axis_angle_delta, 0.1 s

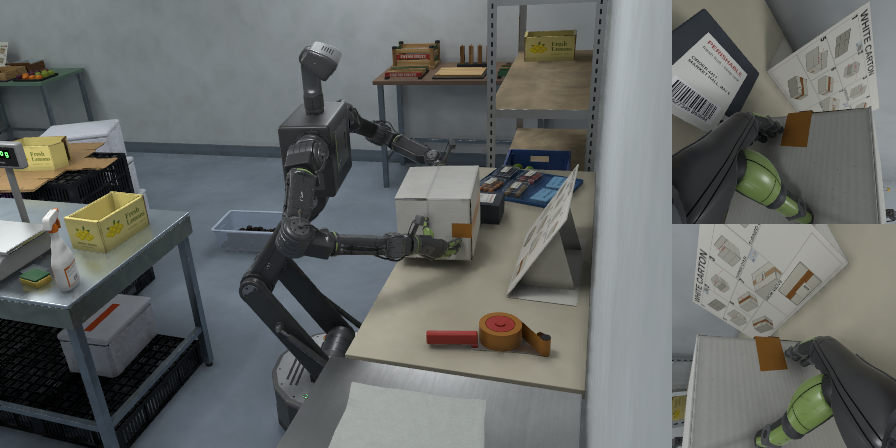R 439 -190 944, 13 99 2, 82 -10 -56, 96, tips 17 -11 123, 21 106 124, 5 109 125, -12 107 121, -28 104 102. L 458 120 942, -3 -100 2, -83 4 56, 96, tips 16 12 123, 21 -105 124, 5 -108 125, -12 -107 121, -28 -104 103. Base. Camera 603 -2005 1845, -24 87 -42, 97 22 -9

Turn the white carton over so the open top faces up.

right position: 0.3 -0.6 0.7; rotation: 0.24 0.97 0.06 17.0; gripper: 8.8; thumb: -0.1 0.3 0.0; index: 0.0 -0.1 0.0; middle: 0.0 -1.6 0.2; ring: 0.0 0.0 0.0; little: 0.0 0.0 0.0
left position: -0.3 -2.6 0.5; rotation: -0.05 1.00 0.06 17.3; gripper: 9.0; thumb: 0.0 -0.5 0.2; index: 0.0 -0.1 0.0; middle: -0.1 0.3 0.1; ring: 0.0 0.0 0.0; little: 0.0 0.0 0.0
base: 0.0 0.0 0.0
